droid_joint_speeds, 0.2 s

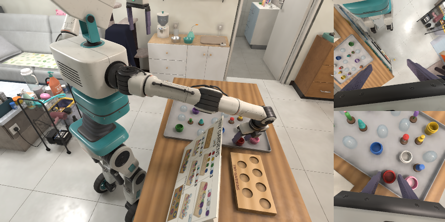R joints 86 73 -122 45 -42 66 -97, 423 -631 35, 20 28 -94, 80 -59 0, 61. L joints 143 16 -114 73 140 -101 51, 432 89 468, 0 0 -100, 0 100 0, 128. Torso joints 393. Base. Camera -345 -760 781, 60 50 -63, 64 -77 0

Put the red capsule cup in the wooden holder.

[-0.05, -0.03, 0.01, -0.04, 0.04, -0.01, -0.03, 0.52, 0.00, 0.00, 0.00, 0.00, 0.00, 0.00, 0.00, 0.00, 0.000, 0.000, 0.000, 0.00]
